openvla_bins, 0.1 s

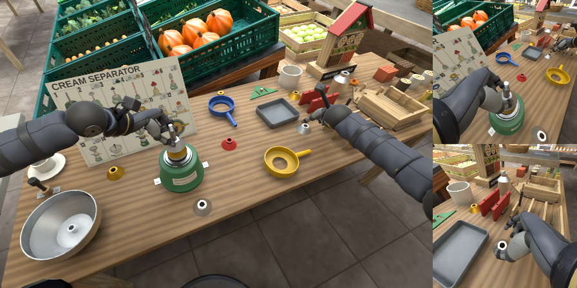R 376 -105 806, -30 15 94, 85 -41 34, 35, tips 15 12 124, 15 81 125, 7 43 74, -10 40 66, -22 39 59. L -122 -18 578, 56 59 58, -15 76 -63, 12, tips 16 -27 125, 16 -62 126, 6 -45 63, -10 -42 56, -22 -42 51. Base. Head 6 50. Camera 1404, 0 -64 -77

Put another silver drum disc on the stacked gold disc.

128 128 128 128 128 128 92 128 128 128 128 128 128 128 128 128 128 128 128 128 128 128 128 131 131 128 128 128 0 128 128 128 128 128 128 128 128 128 128 128 128 128 128 128 128 128 128 128 128
